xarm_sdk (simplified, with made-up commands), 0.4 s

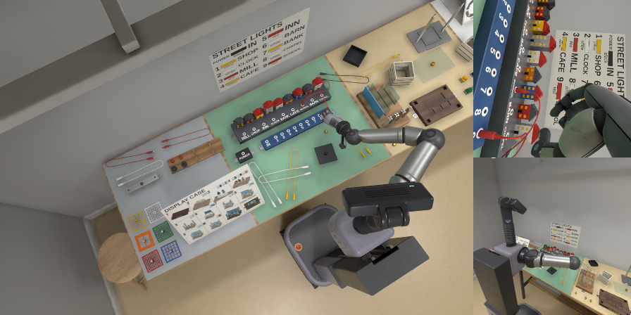R 522 -257 142, 58 -43 -69, 75 61 25, 11, tips 14 23 90, 15 56 91, 6 37 62, -8 34 55. Base. Camera 132 321 1687, 28 -6 -96, -51 -85 -9
arm.set_servo_cartesian([522.1, -256.7, 142.1, 160.3, 42.7, 115.7])
arm.set_gripper_position(116)
arm.move_thumb(14.3, 22.8, 90.5)
arm.move_index(14.6, 55.9, 91.2)
arm.move_middle(5.6, 36.8, 61.8)
arm.move_ring(-8.4, 33.7, 55.3)
base.move(0.0, 0.0, 0.0)

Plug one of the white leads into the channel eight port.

arm.set_servo_cartesian([523.2, -256.5, 141.5, 160.4, 42.7, 115.8])
arm.set_gripper_position(115)
arm.move_thumb(13.8, 22.6, 90.3)
arm.move_middle(5.6, 36.3, 61.0)
arm.move_ring(-8.4, 34.1, 55.2)
base.move(-20.9, 12.7, -4.4)
